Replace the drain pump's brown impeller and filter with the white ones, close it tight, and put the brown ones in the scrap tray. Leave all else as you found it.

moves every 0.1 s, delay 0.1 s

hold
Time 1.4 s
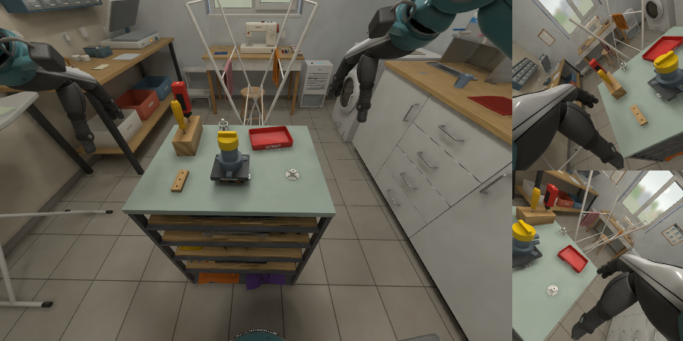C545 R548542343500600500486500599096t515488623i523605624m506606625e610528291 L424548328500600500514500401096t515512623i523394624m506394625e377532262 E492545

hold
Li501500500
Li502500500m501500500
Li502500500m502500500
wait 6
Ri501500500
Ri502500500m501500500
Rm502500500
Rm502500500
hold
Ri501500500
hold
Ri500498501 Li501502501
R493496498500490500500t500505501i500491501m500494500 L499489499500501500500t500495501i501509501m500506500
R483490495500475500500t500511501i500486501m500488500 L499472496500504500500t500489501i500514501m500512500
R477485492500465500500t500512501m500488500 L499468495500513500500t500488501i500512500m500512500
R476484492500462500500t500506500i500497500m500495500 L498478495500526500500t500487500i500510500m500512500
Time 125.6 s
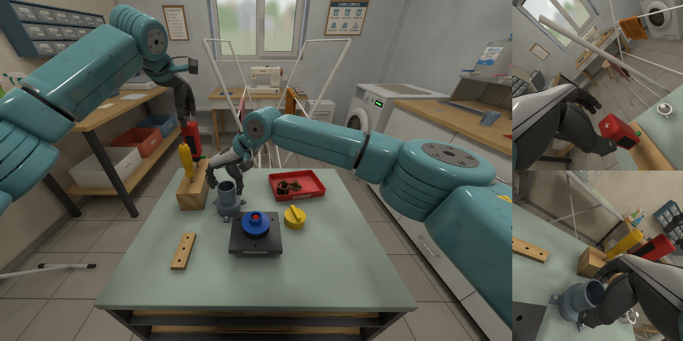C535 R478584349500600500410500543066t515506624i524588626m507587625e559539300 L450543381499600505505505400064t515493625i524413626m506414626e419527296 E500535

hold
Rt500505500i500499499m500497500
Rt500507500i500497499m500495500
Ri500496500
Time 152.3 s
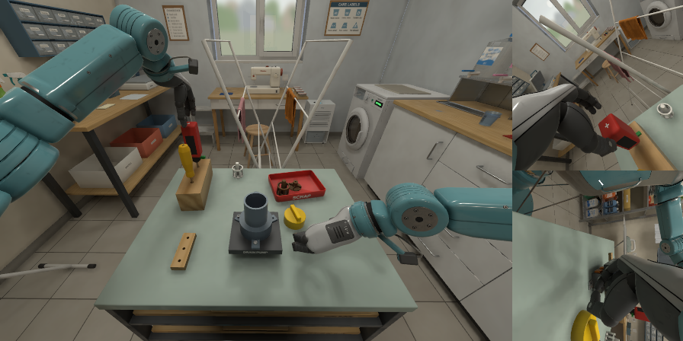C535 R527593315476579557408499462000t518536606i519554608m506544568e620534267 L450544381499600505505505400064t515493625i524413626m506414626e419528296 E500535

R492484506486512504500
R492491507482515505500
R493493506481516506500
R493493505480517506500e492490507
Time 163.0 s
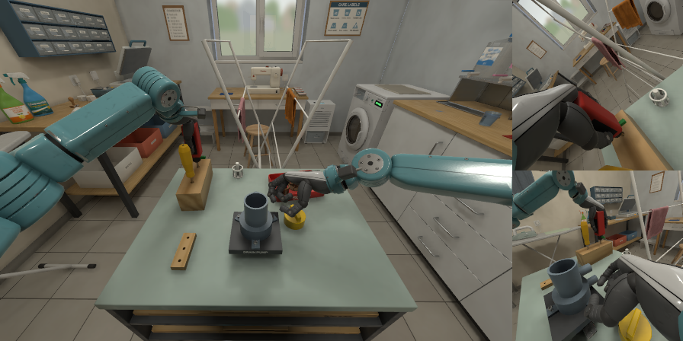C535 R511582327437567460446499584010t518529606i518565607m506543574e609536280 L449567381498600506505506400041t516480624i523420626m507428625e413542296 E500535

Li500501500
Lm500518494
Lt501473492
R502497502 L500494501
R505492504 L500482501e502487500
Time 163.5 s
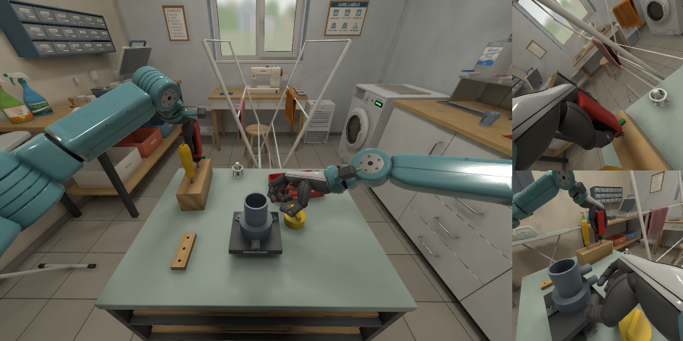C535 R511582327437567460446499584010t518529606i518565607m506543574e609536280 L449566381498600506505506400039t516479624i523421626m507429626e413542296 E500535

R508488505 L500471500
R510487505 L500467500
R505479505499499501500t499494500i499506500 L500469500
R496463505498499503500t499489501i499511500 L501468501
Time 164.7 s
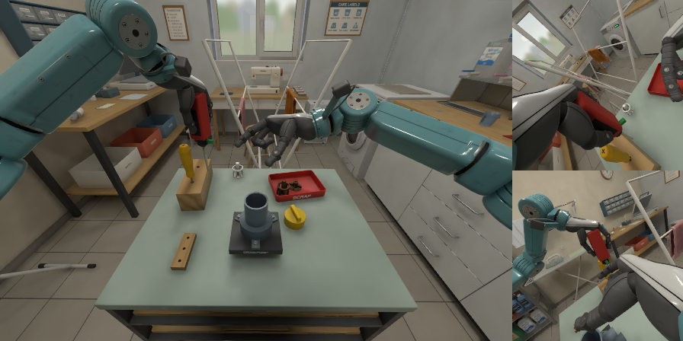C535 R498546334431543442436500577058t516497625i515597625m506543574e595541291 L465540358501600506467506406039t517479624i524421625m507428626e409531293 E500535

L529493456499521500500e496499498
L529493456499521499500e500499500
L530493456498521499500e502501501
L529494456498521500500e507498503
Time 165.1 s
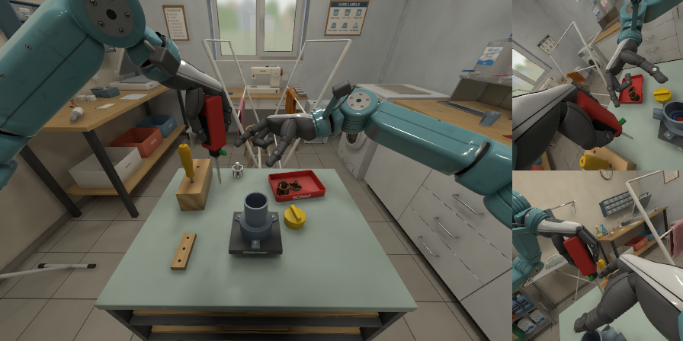C535 R498546334430542442436500577060t515495624i515598625m506543574e595541290 L477537339503600506440506420039t516479624i524421625m507428626e407532292 E500535

R500500500 L525501462499518500500
L518513473499512500500i500500501m499519493
L510517485499507499500
L504510495
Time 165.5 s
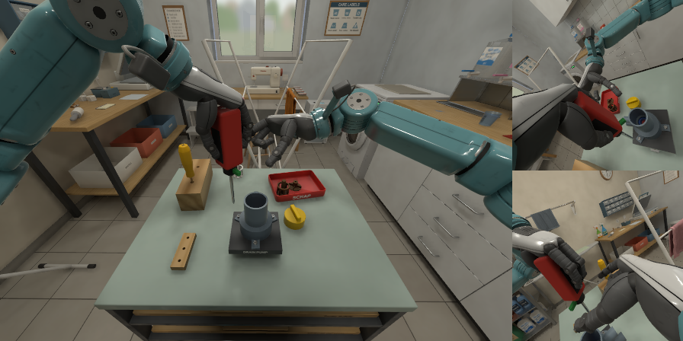C535 R498546334430543442436500577060t515495624i515598625m506543574e595541290 L486540325503600504424505435039t517479624i524421625m507428626e408533293 E500535

hold
hold
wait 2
Rm500500501
Rt500498500i502502500m499501512
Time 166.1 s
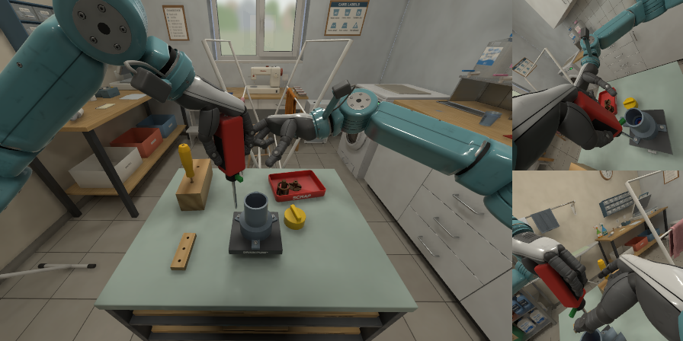C535 R498546334430543442436500577060t515495624i515598625m506543574e595541290 L487542324504600504423505436039t516479624i524421626m507428626e408535293 E500535

Rt500496500i505505500m498515535
Rt500494499i507507499m499537546
Rt500495499i507505499m501557536
Rm502547516
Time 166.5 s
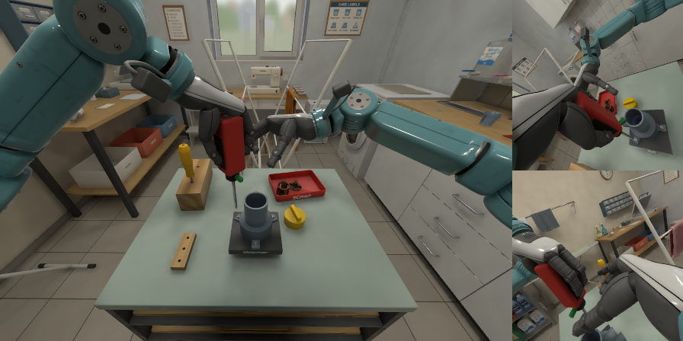C535 R498546334430543442436500577080t515490624i521604625m505566617e595541290 L487542324504600504423505436039t516479624i524421626m507428626e408535293 E500535

Rm501528502
Rm500511499
Lt498474493
R494503495500499500500t500504501i500495500m500494500
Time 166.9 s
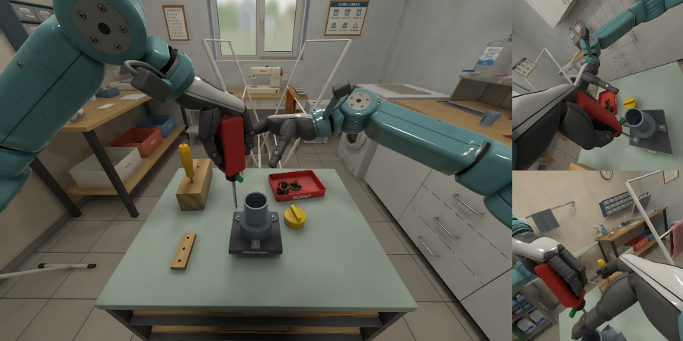C535 R498546334430543442436500577096t515488623i524604625m506605625e595541290 L487542324504600504423505436039t516479624i524421626m507428626e408535293 E500535

R485510487i500495500m500494500e497512502
R477515482500498500500t500506501i500497500m500494500
R476514482
R479511488500499500500t500503500i500504498
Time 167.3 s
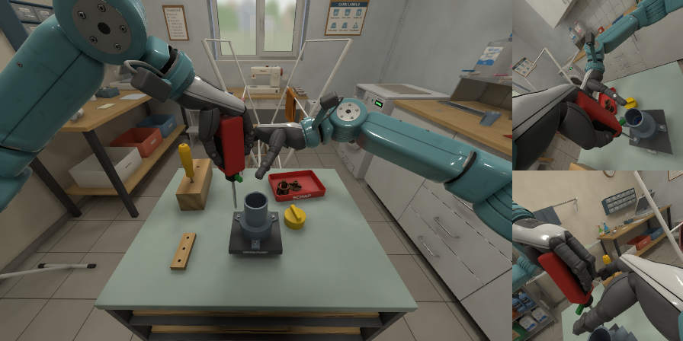C535 R491550328431543441435500576088t515493624i524595627m506599625e594545291 L487542324504600504423505436040t515479624i524421626m507428626e408535293 E500535

R485506498i500505498
R490501507t500504501i500507499m500498501
R492500509t499500500m501500500
R494500507t499500500i500502498
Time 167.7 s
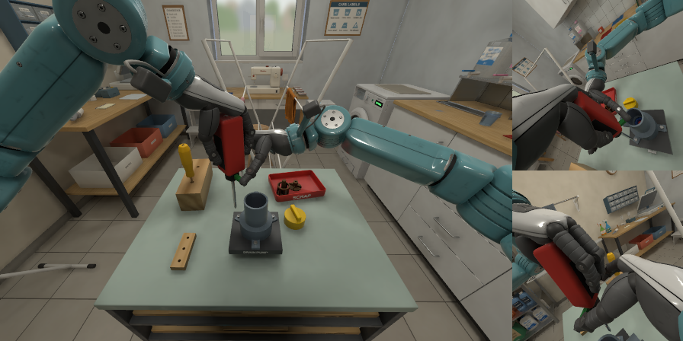C535 R485552328432543440434500575088t515495624i523599626m506598625e590546293 L487542324504600504423505436040t515479624i524421626m507428626e408535293 E500535

R497499504t500503501i500502500m500499500
R504498499t500503501i500498500m500501500 Lt502474492m499520492
R514498491t501502500
R523494494i500498500m500501500
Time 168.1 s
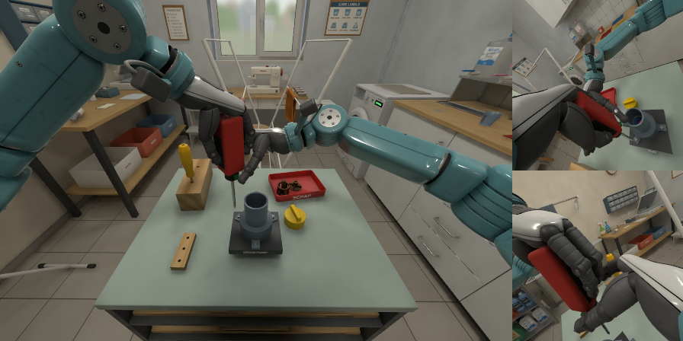C535 R485552328432543441434500575088t515495625i523599626m507598625e588546293 L487542324504600504423505436040t515479624i524421626m507428626e408535293 E500535

R530487508e513494494
R526486515e506493497
R513492509t500499500e502496499
hold
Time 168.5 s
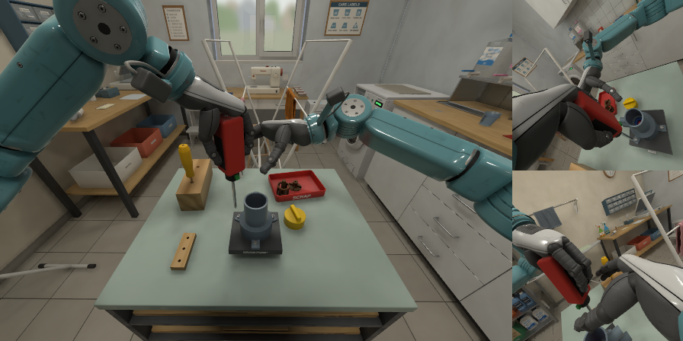C535 R496548331432543441434500576088t515496624i523599626m507599625e594544291 L487542324504600504423505436039t516479624i524421626m507428626e408535293 E500535

R500500500
hold
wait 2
R519501499510496493500
R539502498520492485500
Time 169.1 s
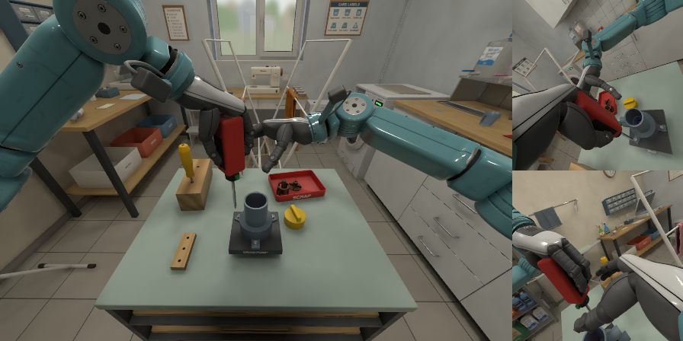C535 R497548331433544441434500575088t515495624i523599626m507599625e594544291 L487542324504600504423505436039t516479624i524421626m507428626e408535293 E500535

R549501497524490482500
R548502496525490481500e519479487 L501500500500499500500
R547503496525490481500e520479484 L503506502499495500500
R546503495524490481500 L505511504499492500500
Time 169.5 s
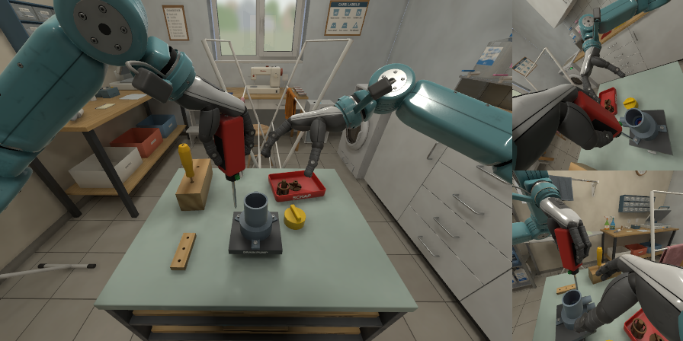C535 R518550330457578455423494564088t515495624i523599626m507599625e602537286 L487542324504600503424505435039t516479624i524421626m507428626e408535293 E500535

R547503494524490481500 L504514503500494500500
R547504495524490481500 L502515502
R546505495524490482500 L500508501
R543504495523490483500
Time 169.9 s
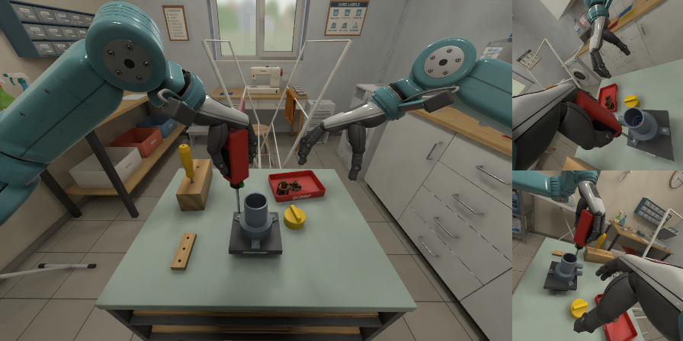C535 R539553329486598483413496550088t515495624i523599626m507599625e611532278 L489549326504600503429505430039t516479624i524421626m507428626e408538294 E500535

R527503496514494489500e513496485 L500499499
hold
R500500500500500499500
hold
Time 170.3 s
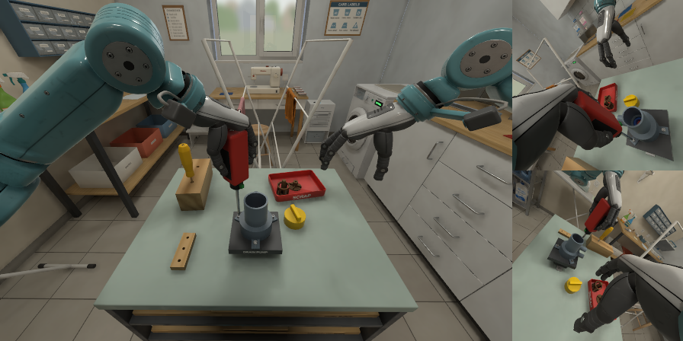C535 R549554329500600500410500543088t515495624i523599626m507599625e617531271 L489548325504600503429505430039t516479624i524421626m507428626e408538294 E500535

hold
R500500500
hold
hold
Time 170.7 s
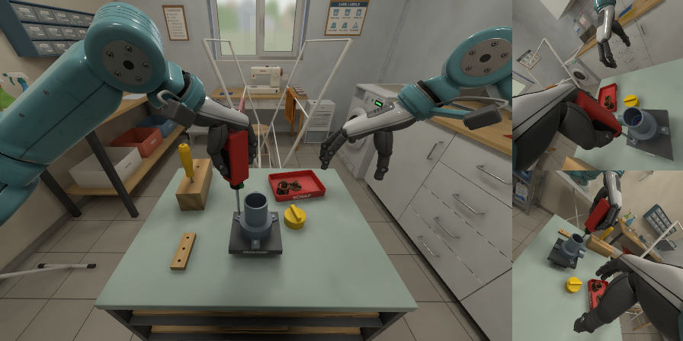C535 R549554329500600500410500543088t515495624i523599626m507599625e617530271 L489548325504600503429505430039t516479624i524421626m507428626e408538294 E500535

L500501500
L500504501499500500500
L499507501
L499508500
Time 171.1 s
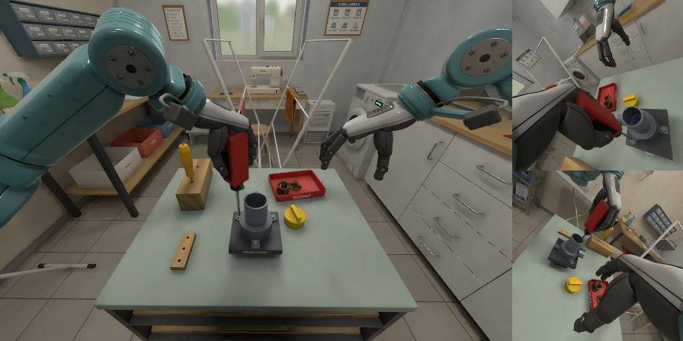C535 R549554329500600500410500543088t515495624i523599626m507599625e617530271 L489550326504600502429504430039t516479624i524421626m507428626e408539294 E500535

L500510499
L500513500t500475493i501500500
hold
L500513501t502474493i499505499m499516495
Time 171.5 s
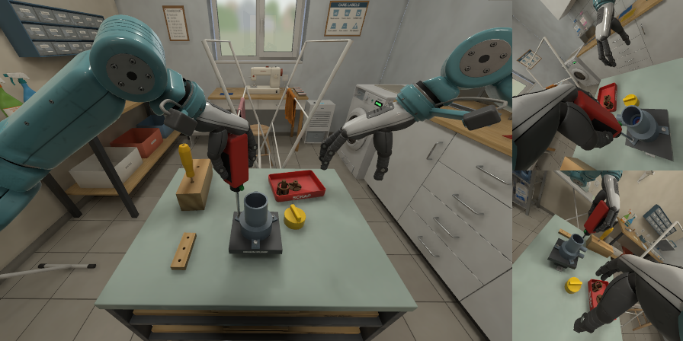C535 R549554329500600500410500543088t515495624i523599626m507599625e617531272 L489550326505600504429506430040t516479624i524421626m507429625e407540294 E500535

hold
hold
hold
L500513500499500501500
